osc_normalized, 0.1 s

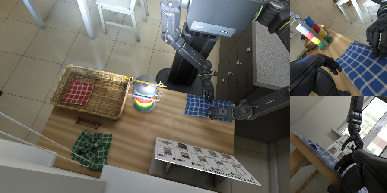R 267 132 -4, 65 19 -74, 71 20 67, 33, tips 13 16 105, 20 62 105, 5 63 105, -8 34 56, -18 33 50. L 402 144 72, 0 -2 -100, 13 99 -2, 45, tips 13 -10 104, 20 -68 105, 5 -68 105, -9 -34 55, -18 -33 50. Base. Camera 841 -185 1069, -42 -5 -91, -22 97 4

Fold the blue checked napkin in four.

[-0.010, -0.003, 0.006, 0.000, 0.000, 0.000, 0.37, 0.000, 0.007, 0.000, 0.000, -0.009, 0.000, 0.000, -0.009, 0.000, 0.000, 0.000, 0.000, 0.000, 0.000, 0.000, 0.000, 0.000, 0.000, 0.000, 0.000, 0.000, -0.14, 0.000, 0.000, 0.000, 0.000, 0.000, 0.000, 0.000, 0.000, 0.000, 0.000, 0.000, 0.000, 0.000, 0.000, 0.000, 0.000, 0.000, 0.000]
